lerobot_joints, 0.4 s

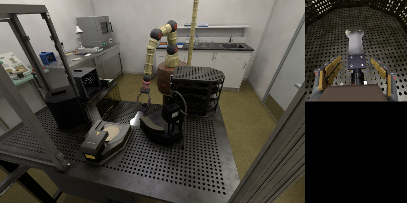R joints 14 6 86 73 -42 -25 16, 573 -51 77, 58 15 -80, 25 -97 1, 104. Torso joints 249. Base. Camera 1482 682 882, -69 -46 -55, -54 84 -4
{"j1.pos": 13.6, "j2.pos": 6.1, "j3.pos": 86.1, "j4.pos": 73.2, "j5.pos": -42.2, "j6.pos": -24.6, "j7.pos": 16.1, "grip.pos": 79, "t1.pos": 248.7, "forward.pos": 0.0, "left.pos": 0.0, "turn_left.pos": 0.0}

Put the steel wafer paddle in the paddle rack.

{"j1.pos": 13.2, "j2.pos": 13.2, "j3.pos": 85.5, "j4.pos": 67.2, "j5.pos": -42.2, "j6.pos": -25.1, "j7.pos": 15.4, "grip.pos": 79, "t1.pos": 248.6, "forward.pos": 0.0, "left.pos": 0.0, "turn_left.pos": 0.0}
